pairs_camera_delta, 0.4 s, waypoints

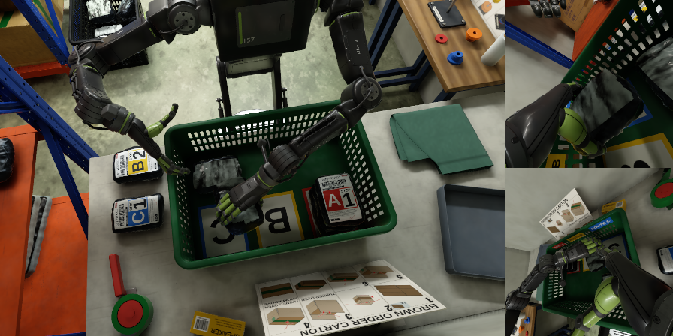R -170 -75 838, 90 -19 40, 13 97 19, 96, tips 15 -36 106, 21 130 107, 4 130 108, -13 131 105, -30 122 87. L -33 124 972, -6 67 74, 93 -23 28, 96, tips 15 12 122, 21 -117 116, 4 -114 120, -12 -112 119, -28 -110 98. Base. Camera 1087, -1 -41 -91

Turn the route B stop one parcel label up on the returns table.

R: position x=+20 y=-5 z=-3 rotation rx=+13.5 ry=+10.0 rz=-2.6 thumb thumb_x=+0 thumb_y=+0 thumb_z=+1 index index_x=+0 index_y=+0 index_z=+0 middle middle_x=+0 middle_y=+0 middle_z=+0 ring ring_x=+0 ring_y=+0 ring_z=+0 little little_x=-1 little_y=+3 little_z=-4 | L: position x=+15 y=-41 z=-51 rotation rx=-6.7 ry=-7.6 rz=+11.4 thumb thumb_x=+0 thumb_y=-29 thumb_z=+3 index index_x=-1 index_y=+13 index_z=+5 middle middle_x=+1 middle_y=+9 middle_z=+2 ring ring_x=+0 ring_y=+4 ring_z=+1 little little_x=+0 little_y=+0 little_z=+0 | base forward=+0 left=+0 turn_left=+0.0
